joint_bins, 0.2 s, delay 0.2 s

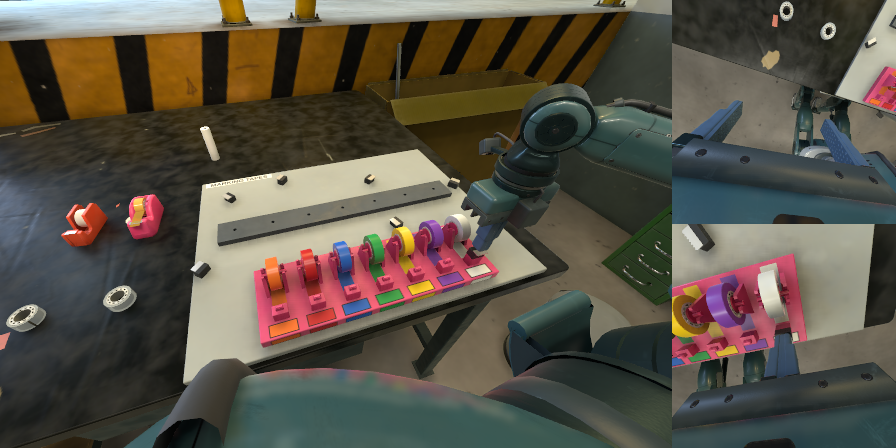R joints 107 96 -98 134 96 -98 -136, 281 -368 90, -1 0 -100, -8 -100 0, 0. L joints 12 127 19 113 -43 100 -150, 289 336 312, 0 0 -100, 0 -100 0, 110. Torso joints 267. Base. Head -22 45. Camera 105 -30 418, 66 -26 -70, -37 -93 0

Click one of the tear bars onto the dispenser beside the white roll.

123 128 124 127 122 134 126 0 126 129 129 127 129 127 128 255 128 128 128 128 128 128
